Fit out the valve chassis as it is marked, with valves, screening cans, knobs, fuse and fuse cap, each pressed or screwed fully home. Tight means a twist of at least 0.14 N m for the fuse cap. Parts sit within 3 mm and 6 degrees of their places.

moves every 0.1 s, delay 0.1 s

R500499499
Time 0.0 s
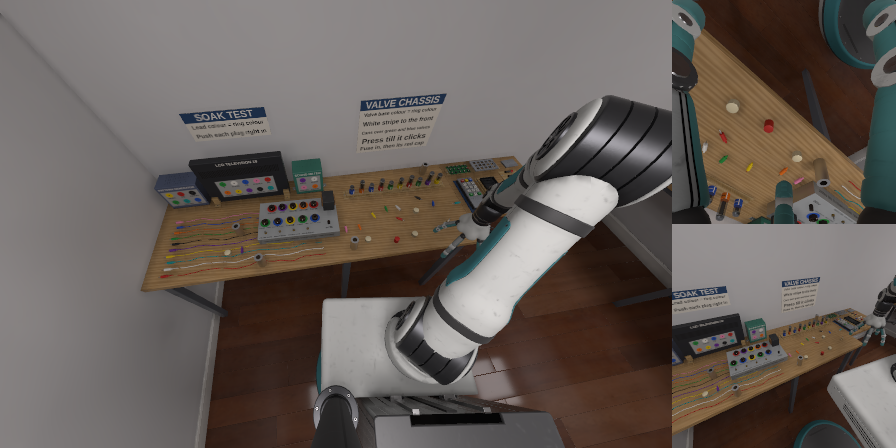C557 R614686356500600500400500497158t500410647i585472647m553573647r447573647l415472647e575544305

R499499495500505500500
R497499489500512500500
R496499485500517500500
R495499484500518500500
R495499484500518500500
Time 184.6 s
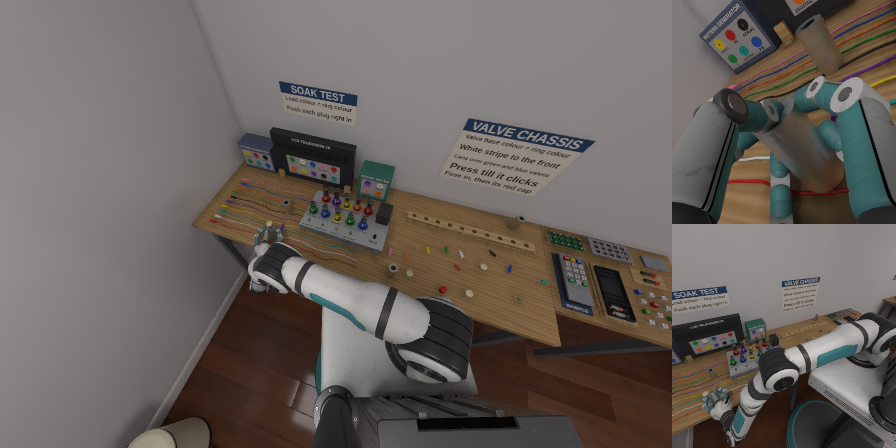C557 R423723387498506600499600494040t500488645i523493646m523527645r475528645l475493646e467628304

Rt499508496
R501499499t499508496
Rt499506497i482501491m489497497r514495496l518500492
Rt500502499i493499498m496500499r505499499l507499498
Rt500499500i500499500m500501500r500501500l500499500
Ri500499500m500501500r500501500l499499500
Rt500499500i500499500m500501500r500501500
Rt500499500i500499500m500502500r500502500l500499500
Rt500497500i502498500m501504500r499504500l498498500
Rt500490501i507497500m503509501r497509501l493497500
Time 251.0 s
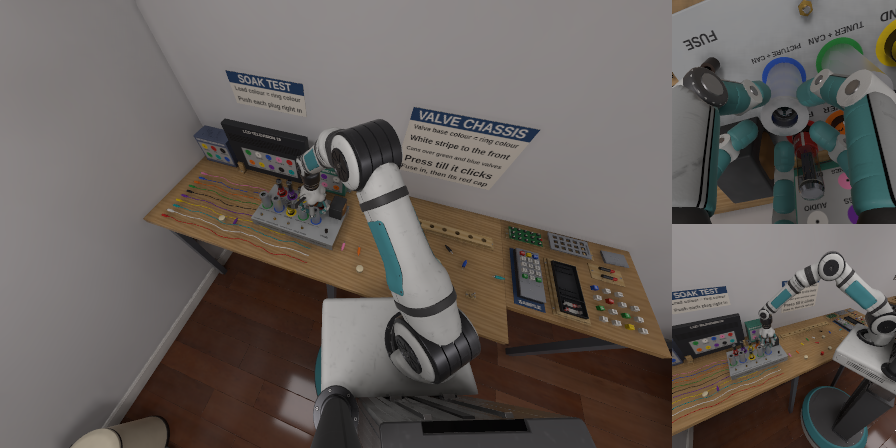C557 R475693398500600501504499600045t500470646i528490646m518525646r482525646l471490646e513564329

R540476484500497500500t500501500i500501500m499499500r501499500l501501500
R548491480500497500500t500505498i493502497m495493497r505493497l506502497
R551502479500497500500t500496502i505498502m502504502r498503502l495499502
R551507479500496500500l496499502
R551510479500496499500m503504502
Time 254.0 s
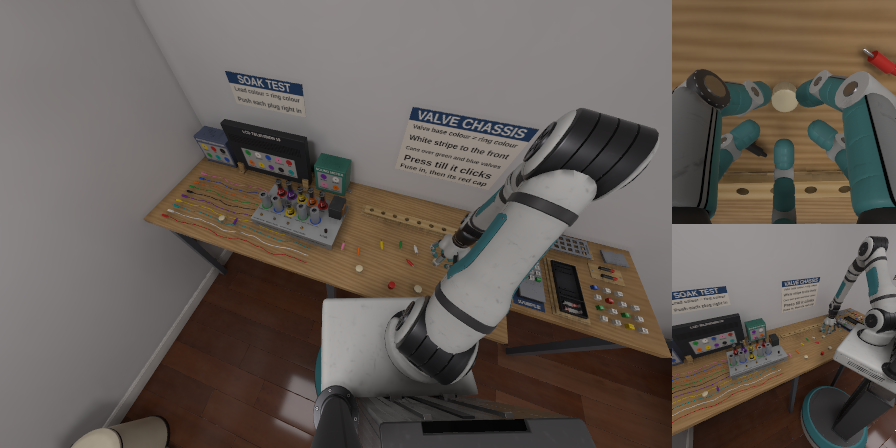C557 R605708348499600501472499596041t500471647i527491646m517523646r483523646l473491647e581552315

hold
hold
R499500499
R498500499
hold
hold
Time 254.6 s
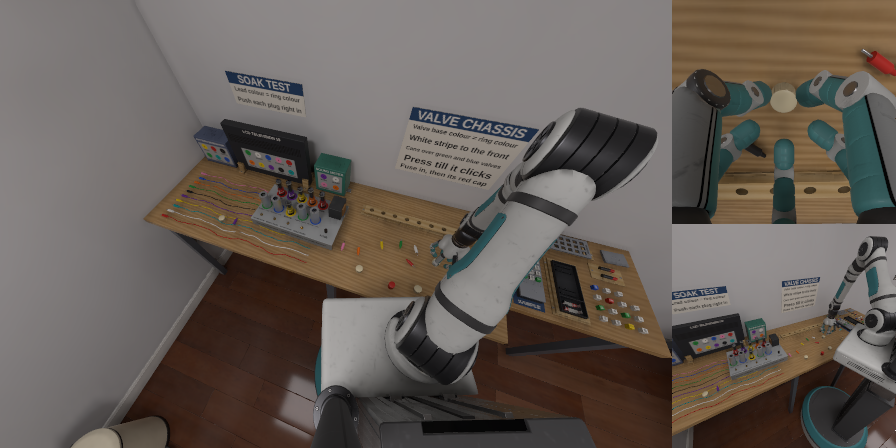C557 R605708348500600501472499596041t500471647i527491646m517523646r483523646l473491647e581552315

hold
R502508504
R504518509
R504527510
R503531508
R501528504
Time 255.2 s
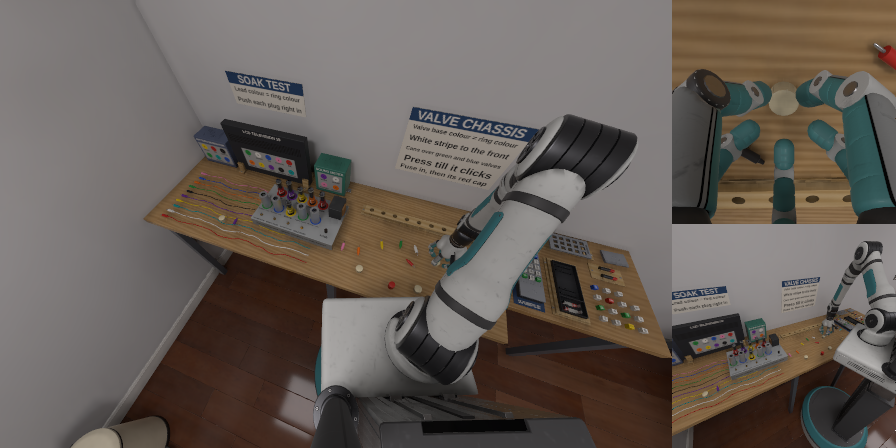C557 R606715351499600501472499596041t500471647i527491646m517523646r483523646l473491647e584558320

R500520500
R500510499
hold
hold
Rt500502500i499500500m500499500r500499500l502500500
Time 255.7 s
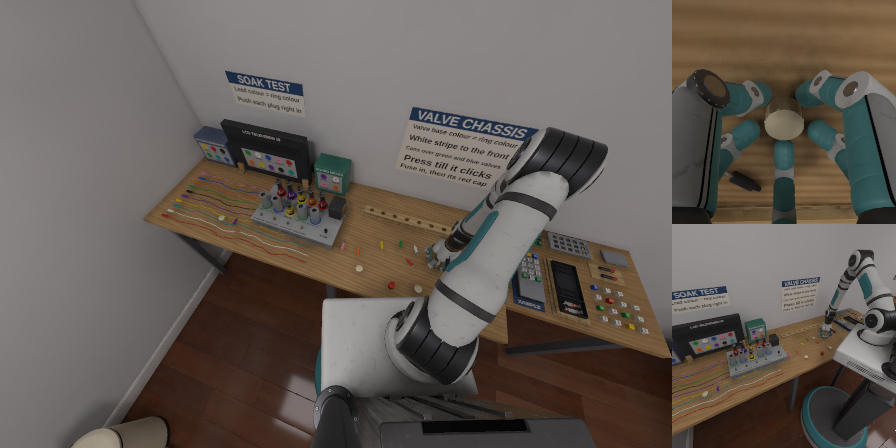C557 R606724352499600501472499596041t500471647i527491646m517523646r483523646l473491647e587566325

Rt500505500i496501500m498497500r502497500l505501500
Rt500505500
Rt500505500i496502500m497497500r503497500l505502500
Rt500505500i496502500m497497500r503497500l505502500
Rt500505500i496502500m497497500r502497500l505502500
Rt500505500i496501500m498496500r502496500l505502500
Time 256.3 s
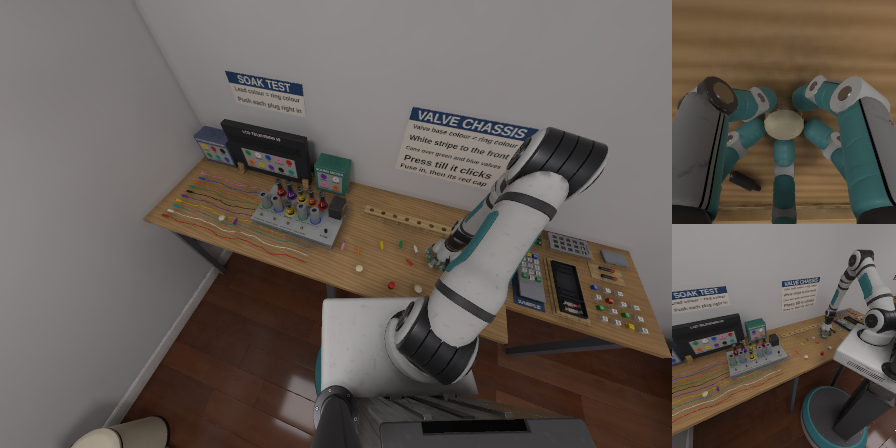C557 R606724352500600501472499596031t500478647i523493646m514520646r486520646l478493647e587565325

Rt500501500i496501500m501500500r502496500l505502500
Rt500502499i499500499m499498499r501499499l503501499
Rt500507496i491503495m494492495r505492495l510503494
Rt500513493i484505491m489485491r510486491l517505489
Rt500516491i480507488m486482488r512482488l521507487
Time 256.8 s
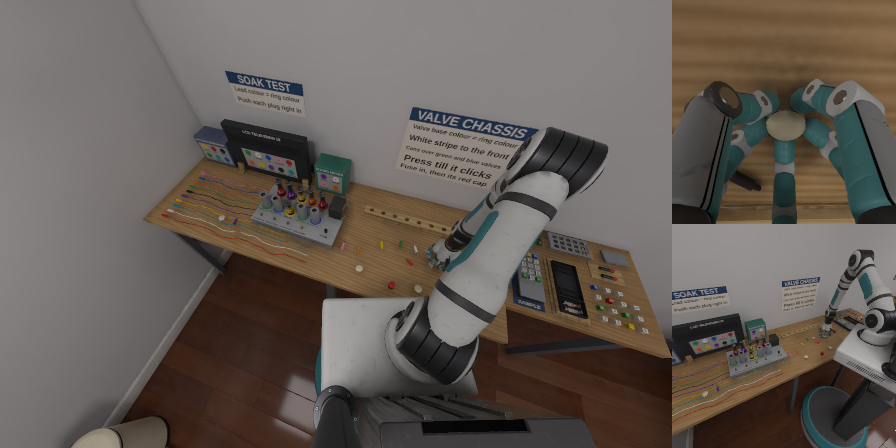C557 R606724352500600501472499596027t500480647i520493646m513518646r488518646l482494647e587565325

Rt500515492
Rr511483489
Ri482506490m488484489l520506488
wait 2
R499487499
R497474500
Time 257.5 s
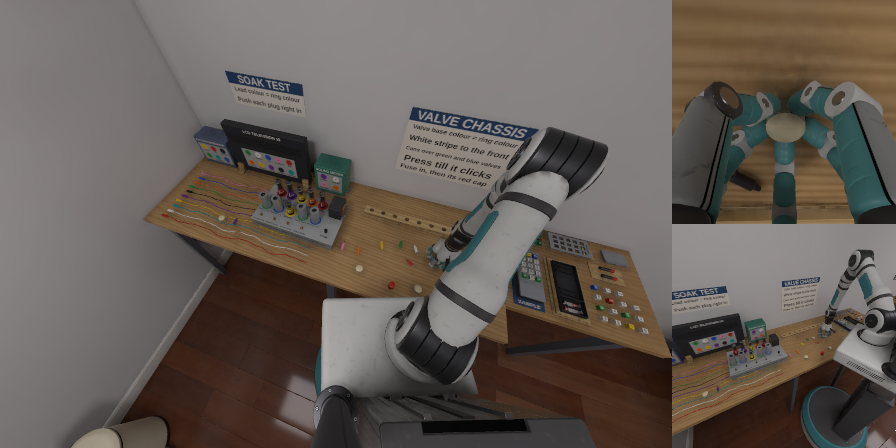C557 R606724352500600501472499596024t500482646i518494645m512517646r488517646l483494646e587565325

R488463502
R477460505500501500500
R464466509500503500500
R455476512500504500500
R450484513499504500500i483507490m487484489
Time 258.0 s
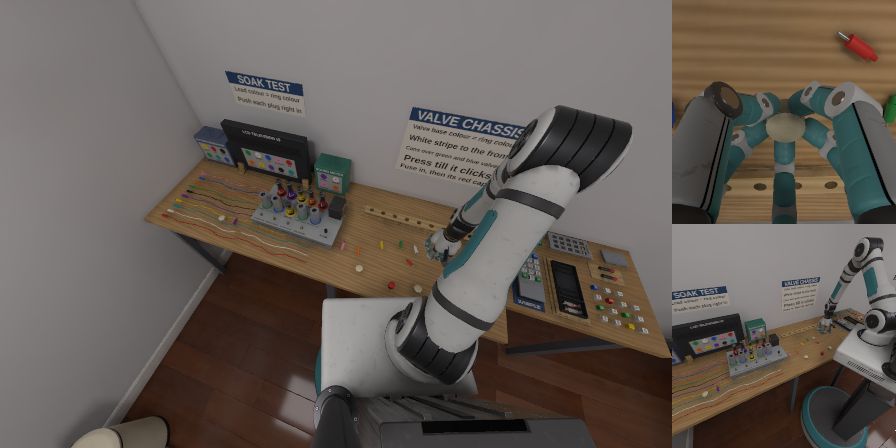C557 R597707355500600501474499597024t500482646i518494645m512517646r488517646l483495646e576552318

R449489514500504500500
R448492514500504501500
R448492513500503501500
R448492513500503501500
R448492514500504501500
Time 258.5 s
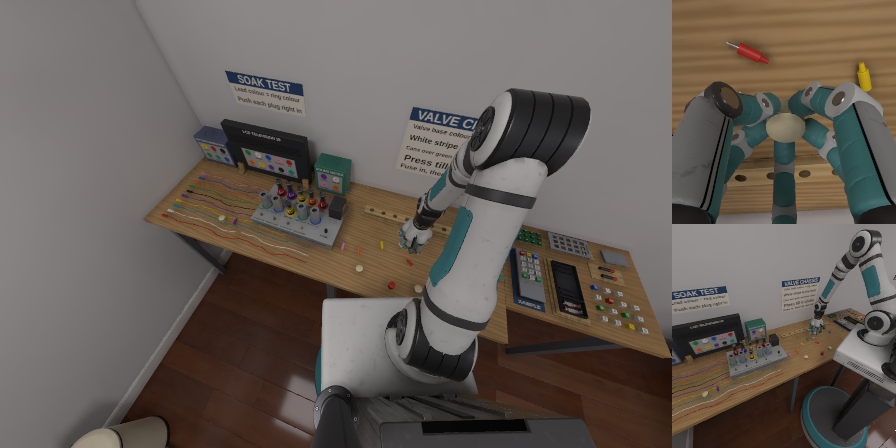C557 R570701362501600500481500598024t500482646i518494645m512517646r488517646l483494646e559547319

R448492515501504501500
R448492514501504501500
R449493513500504501500
R449493514500504501500
R449493514500503501500
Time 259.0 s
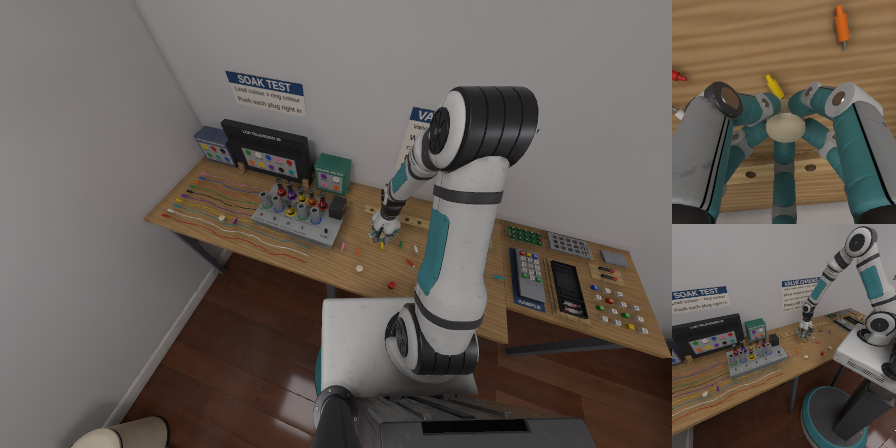C557 R541697369501600501488499599024t500482646i518494645m512517646r488517646l483494646e543546319

R449492514500503501500
R449492514500504501500
R449492514500504501500
R449492513500504501500
R449492514501504501500
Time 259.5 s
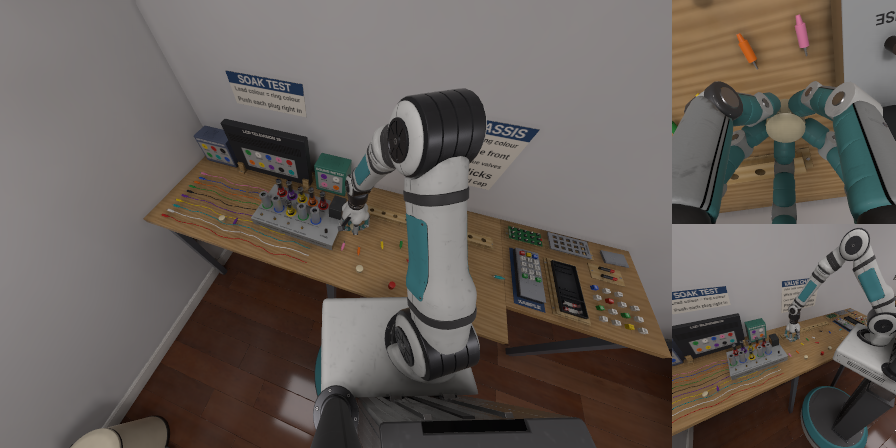C557 R513694377500600500495500600024t500482646i518494645m512517646r488517646l483494646e530548320

R449492514501504500500
R449492513500504500500
R449492513500503501500
R449492514500503501500
R449492514500504501500
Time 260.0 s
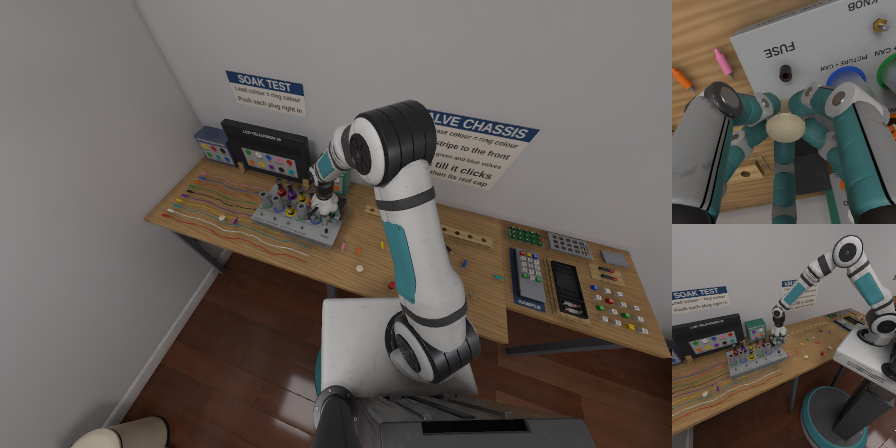C557 R485690384501600501503499600024t500482646i518494645m512517646r488517646l483494646e518554321

R449492514500504501500
R449491513501504501500
R449491513501504501500
R450492513500503500500
R451493513500503500500
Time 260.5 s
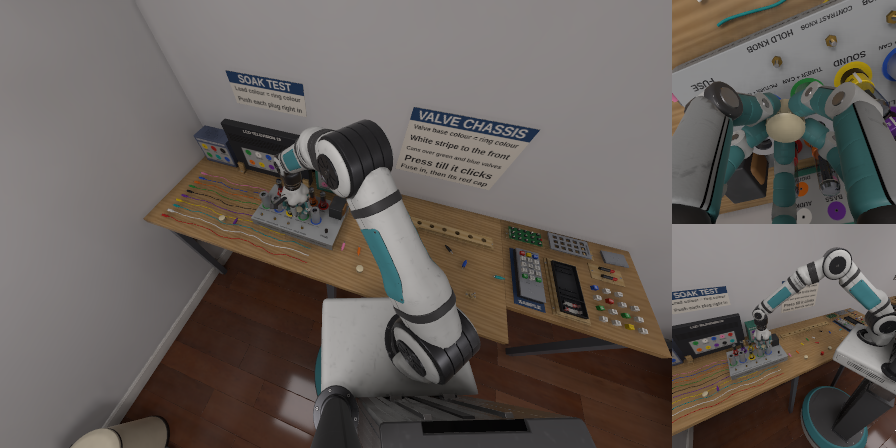C557 R457686391500600501510499600024t500482646i518494645m512517646r488517646l483494646e505563324

R455493512500503501500
R460493511501503501500
R467494509501503501500
R473495506
R481496505500502501500
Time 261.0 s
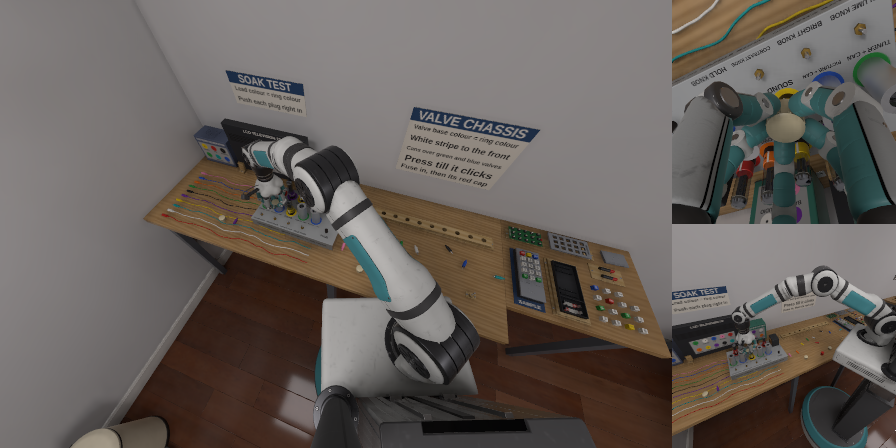C557 R433683398501600501515499599024t500482646i518494645m512517646r488517646l483494646e495578327

R487496503
R493497501
Rt500513493i483507490m487484489r512482488
hold
hold
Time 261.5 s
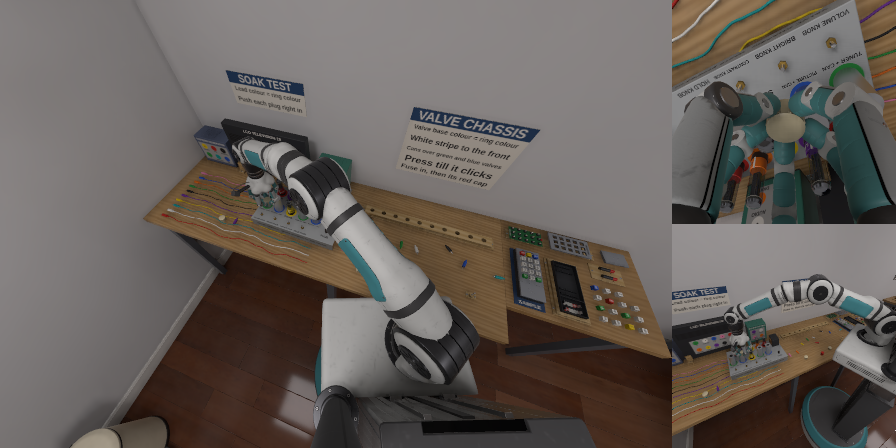C557 R427682399500600500517500599024t500482646i519494645m512517646r488517646l483494646e491584328

hold
R502499499
R503498499
R503498499
hold
hold
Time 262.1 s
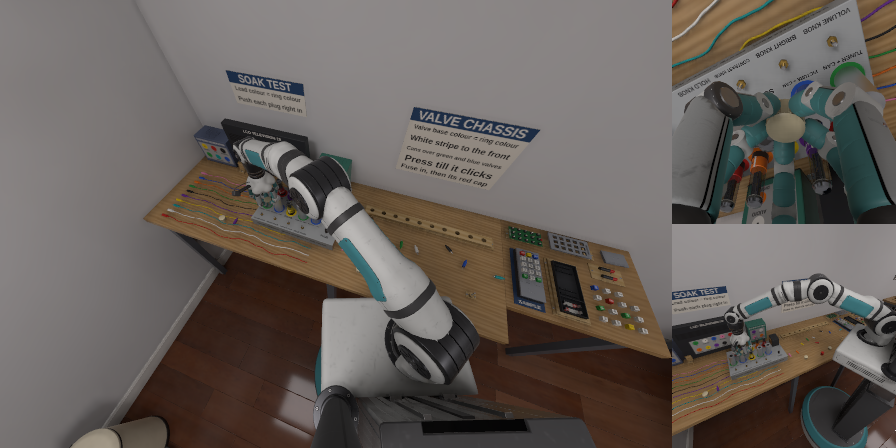C557 R427682399500600500517500599024t500482646i519494645m512517646r488517646l483494646e492584328

hold
R501509498
R501521498
R501534498500499500500
R501540498
R501539498
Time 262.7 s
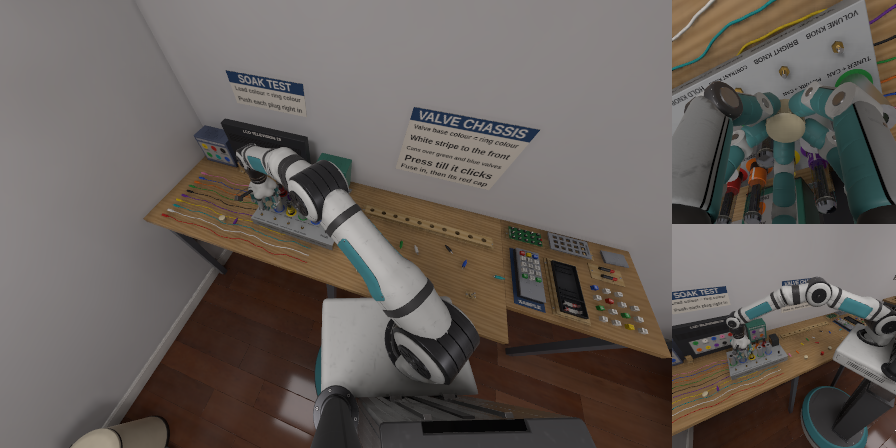C557 R427690399500600500517500599024t500482646i519494645m512517646r488517646l483494646e491588329

R501533498
R501523499
R501515499
R501509499
R502507499l519508488
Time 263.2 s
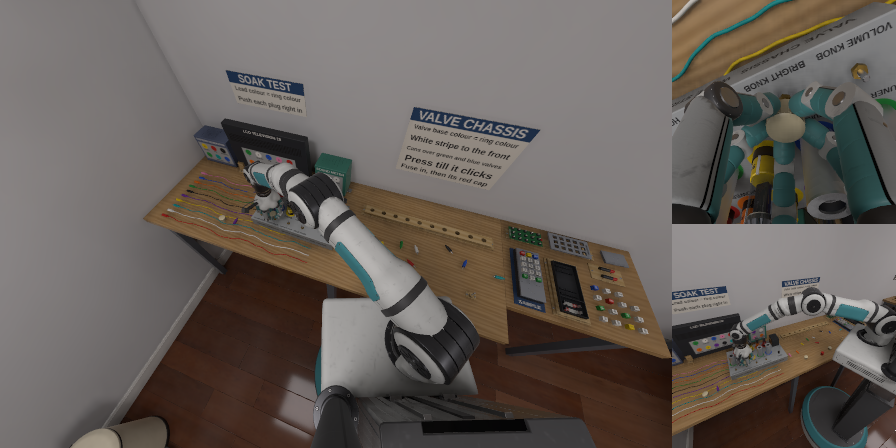C557 R427707399500600500516500599024t500482646i519494645m512517646r488517646l483494646e489598331

R502504499
hold
hold
hold
hold
R501504499
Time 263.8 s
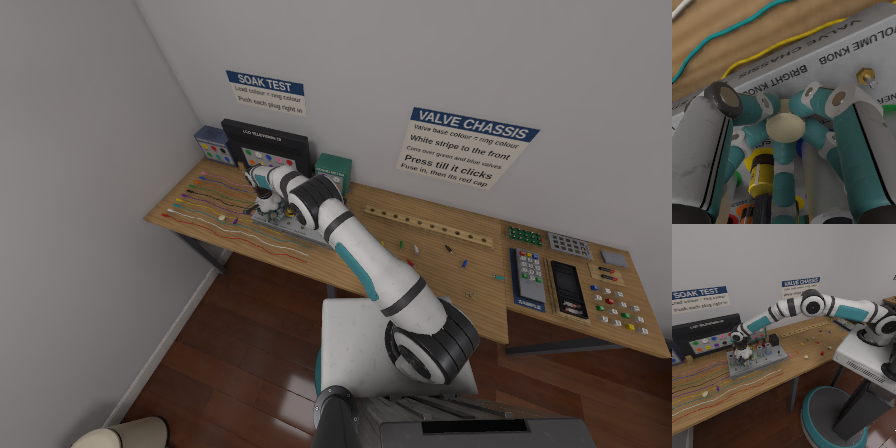C557 R427709399500600500516500599024t500482646i519494645m512517646r488517646l482495646e488599331

R501510499
R501512498
R501512498
R501515498
R502517498t500514492i482506489m489483489r512484489l520506488
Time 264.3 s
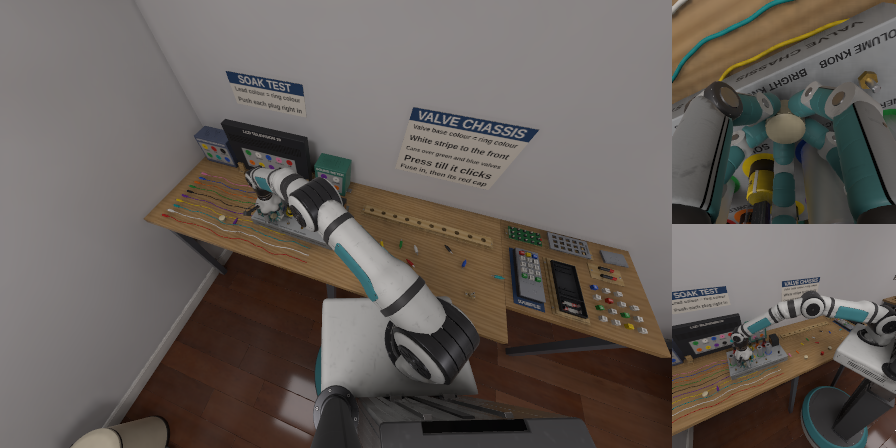C557 R426711400499600501516499599024t500482646i518494645m511517645r488517645l483495646e487602332

R502517498
hold
R502511498
R502506498
R502506498
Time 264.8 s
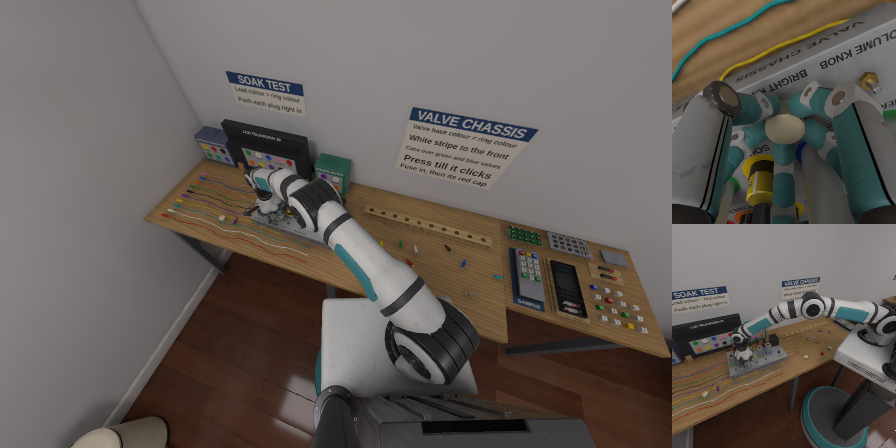C557 R426711400500600501516499599024t500482645i518494645m511517645r488517645l483494646e487602332

hold
hold
R501501498
R501497498
R501496498500499500500
hold
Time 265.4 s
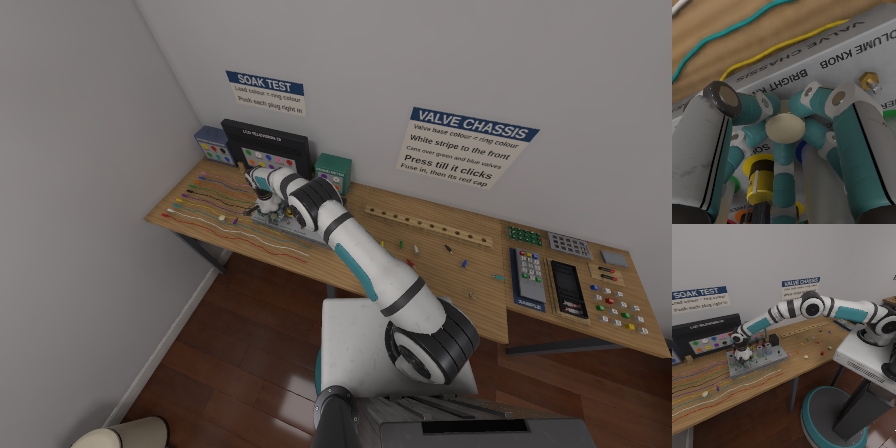C557 R427711399500600500516500599024t500482645i518494645m512517646r488517645l483494646e488601331

hold
R501498499t500507497i490503495m494491495r506491495l510503495
Rt500499500i499500500m500499500r500499500l501500500
R502499499i501500500m500501500r500501500l499500500
hold
Rt500500499i500500499m500500499r500500499l500500499
